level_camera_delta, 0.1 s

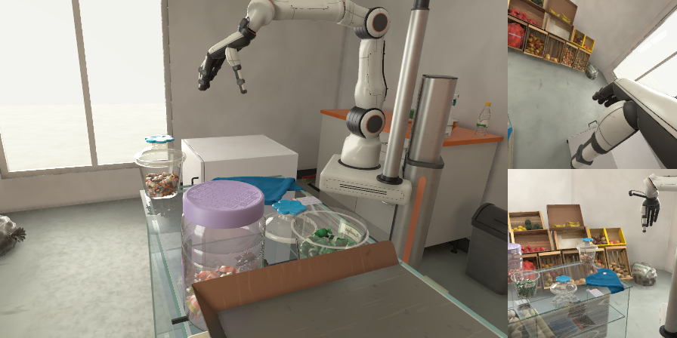R -109 110 1221, 0 100 0, -93 0 38, 136, tips 21 -15 175, 30 148 177, 6 149 178, -18 150 173, -40 147 146. Camera 391, 1 32 95, 100 -4 0

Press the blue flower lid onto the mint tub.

R500500500
